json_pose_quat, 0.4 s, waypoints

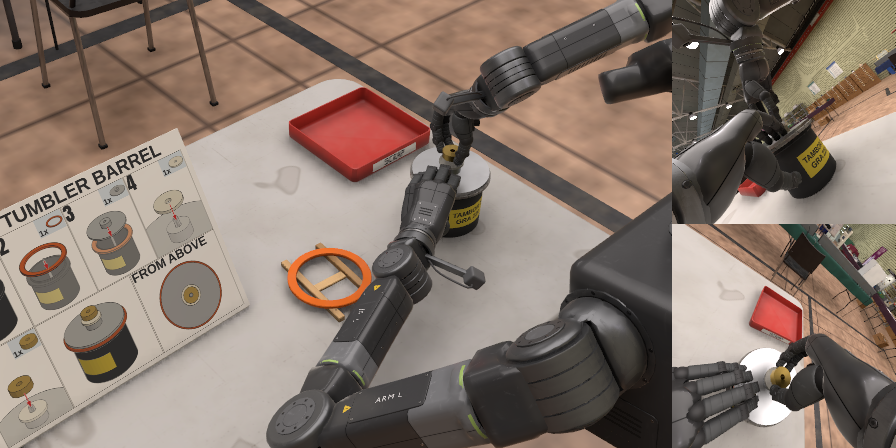R 545 -136 144, -1 0 -100, 97 -25 -1, 27, tips 17 25 124, 24 66 125, 6 67 125, -10 40 60, -21 40 54. L 501 -83 84, 41 -69 -60, -29 53 -80, 60, tips 15 -9 125, 21 -85 125, 4 -85 125, -13 -85 122, -27 -87 109. Base. Camera -256 828 1062, 56 -50 -66, -66 -75 1
{"right": {"position": [0.545, -0.136, 0.144], "rotation": [0.002, -0.790, -0.614, 0.004], "gripper": 0.027, "thumb": [0.017, 0.025, 0.124], "index": [0.024, 0.066, 0.125], "middle": [0.006, 0.067, 0.125], "ring": [-0.010, 0.040, 0.060], "little": [-0.021, 0.040, 0.054]}, "left": {"position": [0.501, -0.083, 0.084], "rotation": [0.121, -0.227, 0.865, -0.430], "gripper": 0.060, "thumb": [0.015, -0.009, 0.125], "index": [0.021, -0.085, 0.125], "middle": [0.004, -0.085, 0.125], "ring": [-0.013, -0.085, 0.122], "little": [-0.027, -0.087, 0.109]}, "base": [0.000, 0.000, 0.000]}

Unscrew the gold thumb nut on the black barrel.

{"right": {"position": [0.547, -0.138, 0.144], "rotation": [0.001, -0.499, -0.867, 0.000], "gripper": 0.012, "thumb": [0.016, 0.038, 0.121], "index": [0.023, 0.062, 0.124], "middle": [0.006, 0.062, 0.123], "ring": [-0.010, 0.041, 0.057], "little": [-0.021, 0.041, 0.052]}, "left": {"position": [0.502, -0.081, 0.062], "rotation": [0.110, -0.233, 0.875, -0.409], "gripper": 0.045, "index": [0.021, -0.073, 0.125], "middle": [0.005, -0.057, 0.118]}}
